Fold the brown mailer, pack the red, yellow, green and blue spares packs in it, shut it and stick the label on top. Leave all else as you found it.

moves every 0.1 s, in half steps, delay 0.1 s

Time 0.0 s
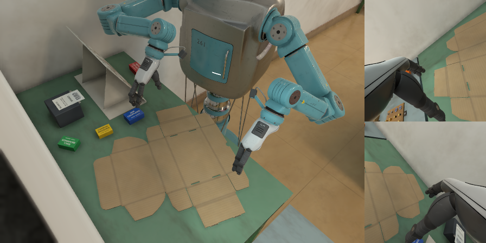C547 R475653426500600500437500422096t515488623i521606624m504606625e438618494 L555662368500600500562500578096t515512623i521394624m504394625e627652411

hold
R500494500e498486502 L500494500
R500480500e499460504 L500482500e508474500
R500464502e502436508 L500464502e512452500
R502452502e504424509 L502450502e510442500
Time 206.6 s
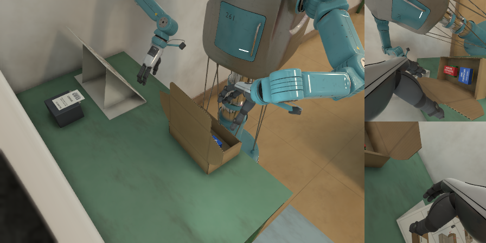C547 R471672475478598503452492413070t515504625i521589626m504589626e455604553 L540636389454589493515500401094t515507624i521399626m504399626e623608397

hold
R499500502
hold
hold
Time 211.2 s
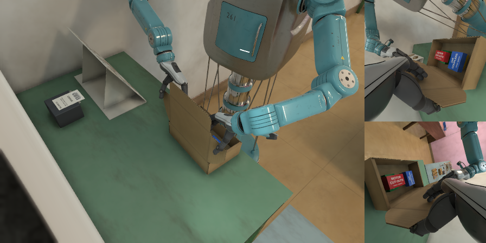C547 R496661429472588462580500440069t513502624i521586626m504586626e459601522 L529661383456589484534500406070t513498625i521415626m505412626e615618401

R511500509500536500500i500489500m500488500 L512502507500464500500i500510499m499512499
R513500506500540500500i500490499m499487499 L510502510500460500500i500511500m499513499
R517502501500542500500t503507501i500499499m499501499 L508502512499458502500t503500500i500505500m499512499
R518500497500544500500t503513501i500498499m500502499 L505502517500456503500i500504500m499506499
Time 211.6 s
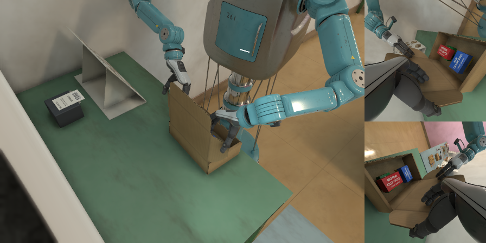C547 R498661431463588471562500422060t512499624i521572625m504574626e461606523 L532661385462589473557499418061t512502624i521428625m505423626e625618401

R521500494498546499500t503517501i500497499m500502499 L501500518502456501500i500501500m499502500
R522500489498544499500t503514501 L498500522502458501500t503493501i500504499
R521498486500540500500t502515499i500492499m500494499e531518456 L494500523500460500500t503486502i500507499m500501500
R521500486500532500500t502513499i500492499m500493500e530510457 L491500524500468500500t503482501i500509498m500502499
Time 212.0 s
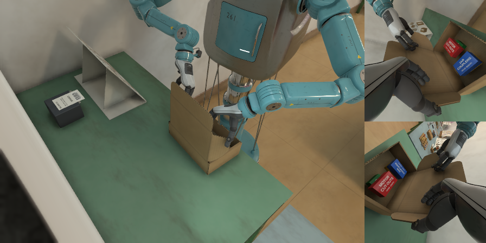C547 R502661430457589484535500406047t514511625i521570624m504576624e466613517 L532661388472588463579499438055t513500624i521431625m504429625e633618402

R521500484499522502500t502513498i500491499m500492500 L490500522502476501500
R519500482500514500500t502513498i500491499m500492500 L487502523502484501500t502487499i500507498m500505499
R518500481500512500500t501512498i500492499m500492499 L486502520500488500500t501489499i500507499m500507500
R514500486500508500500t500498500i500506502m500501501 L489502517500490500500t501488498i500509499m500509499
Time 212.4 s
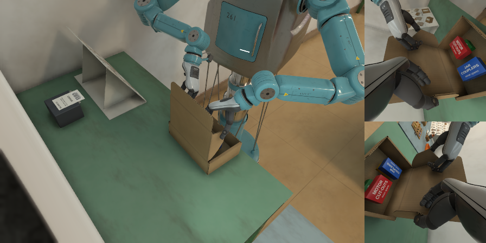C547 R505661427454588491519500402024t515523624i521558623m504565624e471615509 L531661393478588459588500452034t514486625i521441623m504433624e633620403

R509500492t500500501i500513503m500506502 Lt501488498i500509500m500509500
Lt501493500i500485503m500493502
Li500485503m500490502
R500500500500500500500t502504500m500501500 L500500500t501496501i500486502
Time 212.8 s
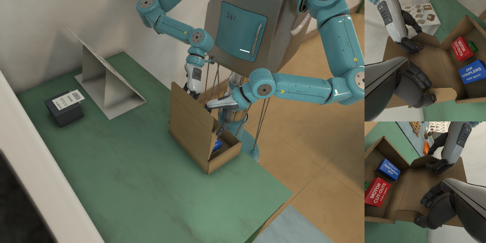C547 R506661426454588492517500401033t514521625i521569626m504569626e473616506 L530661394479588458589500455026t514478624i521439625m504436625e632621403

Rt502505500 Li500495500
R501500496 L496500502t502495500i500497500
R506500487500498500500t502505500 L487500510500502500500t502495499
R508500481500496500500 L481500513500504500500
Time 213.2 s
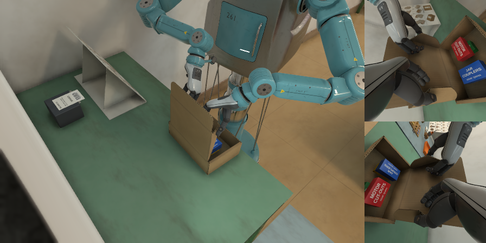C547 R506661425454588492517500401033t514522625i521570626m504570626e474616506 L529661394479588458589500455032t514478625i521431625m504430625e631621403

R506502487500496500500t503505499 L487500510500504500500
R502500494 L495500503t501496499
R501500498
hold
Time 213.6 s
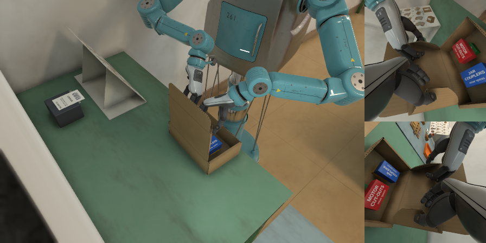C547 R507661423454588491519500402031t516524625i521570626m504570626e475616504 L527661396478588459588500453031t515476625i521430626m504430626e629622403

Rt501504499i500498500m500498500 Lt501497499
R494500511500510500500t500504499i500497499 L504500495500496500500t501501499i500496500m500496500
R483500527500522500500t500508498i500495499m500498499 L512500489500488500500t501502499
R469492544500524500500t500511498i500493499m500497499 L520500478500482500500t500503500
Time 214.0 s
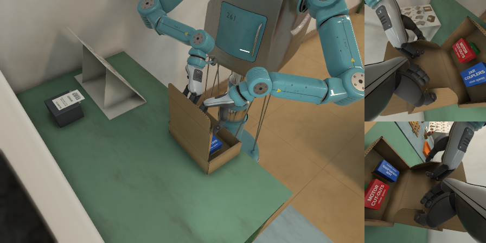C547 R506661425454588493514500401027t516526624i521567625m504568626e475616505 L528661395479588458589500455034t516477624i521428626m504428626e629622403

R458482558500522500500t500509498i500495499 L525498469500478500500t500502500
R472454560500518497500t499496501i500503500m500500501 L529494461500480500500
R501424552496514492500i500505501e476470514 L528488459500486500500t500501500
R513420531492518481500t499493502e484476507 L535470469
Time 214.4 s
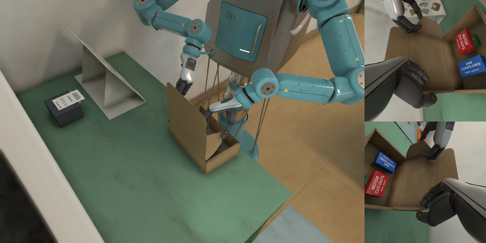C547 R501654436455589499500499400021t515530623i521565625m505567626e470616511 L533660389485588456595500468038t516479624i521426626m504426626e633621404

R508442509486526466500t500497501e491496511 L539450490500498500500
R499462494483532458500t500499500 L537446496508500499500
R495468491480532458500t500501500 L532456492520502498500
R495470491480532458500 L524472483528506500500
